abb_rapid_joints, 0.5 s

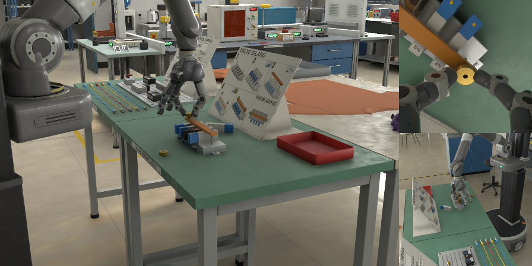R joints 4 49 25 88 -41 57 -94, 661 147 894, 0 0 -100, -34 94 0, 21, tips 0 -23 176, 30 95 176, 0 21 178, -30 94 176. Torso joints 788. Camera -410 -1048 1289, 65 70 -29, 73 -69 -1
MoveAbsJ [3.6,49.0,25.5,87.6,-40.9,57.4,-94.1], vmax, fine, tool0;
g_MoveTo 20.8;
Set_thumb [0.0,-23.2,175.5];
Set_index [30.3,95.0,176.3];
Set_middle [0.0,20.8,177.5];
Set_ring [-30.3,94.1,175.9];
Set_torso [787.6];

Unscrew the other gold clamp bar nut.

MoveAbsJ [5.6,49.7,28.4,87.6,-44.2,58.1,-109.5], vmax, fine, tool0;
g_MoveTo 28.3;
Set_thumb [0.0,-28.0,175.6];
Set_index [30.3,94.9,176.4];
Set_middle [0.0,25.3,178.0];
Set_ring [-30.3,94.2,175.9];
